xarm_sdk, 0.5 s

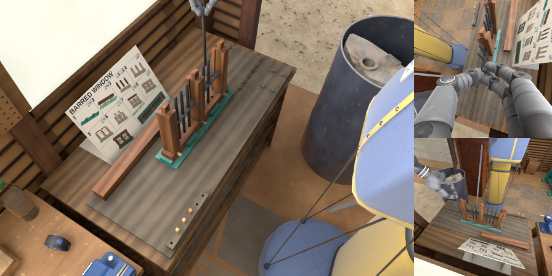R 791 -383 465, -22 49 -84, 97 1 -25, 0, tips 0 -9 176, 15 14 178, -15 1 174. Base. Camera 345 604 1239, 22 -51 -83, -91 -41 0
arm.set_servo_cartesian([791.1, -382.7, 465.2, -163.6, -28.6, 82.4])
arm.set_gripper_position(0)
arm.move_thumb(0.0, -9.2, 175.7)
arm.move_index(15.2, 14.1, 178.4)
arm.move_middle(-15.2, 1.0, 174.1)
base.move(0.0, 0.0, 0.0)

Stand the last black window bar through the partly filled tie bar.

arm.set_servo_cartesian([740.7, -333.3, 482.5, -163.2, -29.1, 88.6])
arm.move_thumb(0.0, 10.0, 166.4)
arm.move_index(15.2, -11.7, 165.5)
arm.move_middle(-15.2, -7.7, 169.3)
